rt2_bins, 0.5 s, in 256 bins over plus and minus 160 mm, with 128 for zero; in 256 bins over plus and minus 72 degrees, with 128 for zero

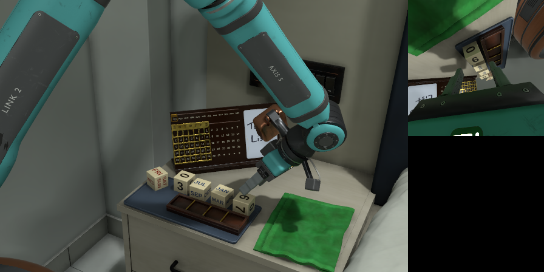R 548 -441 84, 8 60 -80, -93 34 16, 60. Camera -389 -588 706, 85 24 -47, 28 -96 1

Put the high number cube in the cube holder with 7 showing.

0 126 132 128 139 114 133 115
